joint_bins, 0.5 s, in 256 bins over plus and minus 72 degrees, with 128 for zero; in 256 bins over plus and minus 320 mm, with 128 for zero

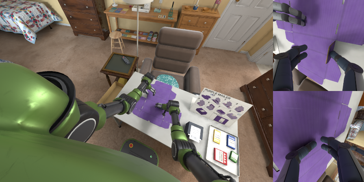R joints -17 16 60 1 -64 -74, 555 20 745, 12 70 -71, -13 72 69, 10, tips 0 -13 145, 12 14 147, -12 14 147. L joints -5 31 51 -13 -83 -82, 633 133 800, 1 -46 -89, -1 89 -46, 61, tips 0 40 145, 12 -38 146, -12 -38 146. Torso joints 683. Base. Camera 92 31 1675, 49 24 -84, 44 -90 0

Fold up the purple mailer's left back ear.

128 128 128 128 128 128 91 128 128 128 128 128 128 128 128 128 123 133 115 130 136 135 120 128 128 128 128 128 128 128 128 128 128 128 128 128
